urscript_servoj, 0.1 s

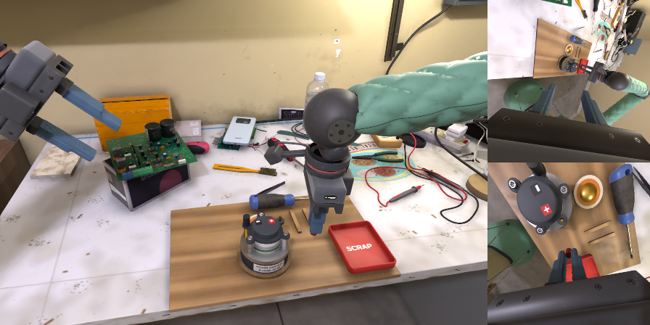R joints 124 56 -124 123 103 -76 3, 642 -272 841, 0 0 -100, 84 -54 0, 11. L joints 111 38 -100 92 -34 70 26, 773 31 1042, -26 -66 -71, -25 -66 71, 50. Torso joints 452. Camera 342 64 1261, 71 -43 -56, -52 -86 1
servoj([2.1630, 0.9720, -2.1709, 2.1391, 1.7920, -1.3199, 0.0440]) # right
rq_move(230) # right
servoj([1.9435, 0.6637, -1.7395, 1.6096, -0.5919, 1.2256, 0.4516]) # left
rq_move(139) # left
set_torso([0.452])

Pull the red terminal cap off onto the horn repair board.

servoj([2.1017, 0.9795, -2.1662, 2.1479, 1.7336, -1.2942, 0.0620]) # right
rq_move(254) # right
servoj([1.9442, 0.6640, -1.7395, 1.6109, -0.5921, 1.2252, 0.4523]) # left
